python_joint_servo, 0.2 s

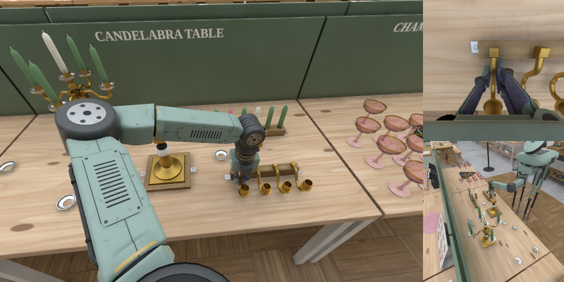R joints -19 103 101 120 87 73 -83, 565 -268 769, 4 -2 -100, -27 -96 1, 10. Torso joints 621. Base. Camera 232 -30 1353, 67 -26 -70, -36 -93 0
arm.servo_j([-0.340, 1.793, 1.771, 2.091, 1.517, 1.277, -1.457])
arm.gripper.move(0.010)
torso.move(0.621)
base.move(0.000, 0.000, 0.000)

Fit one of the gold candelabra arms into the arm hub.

arm.servo_j([-0.345, 1.805, 1.753, 2.095, 1.498, 1.287, -1.454])
arm.gripper.move(0.000)
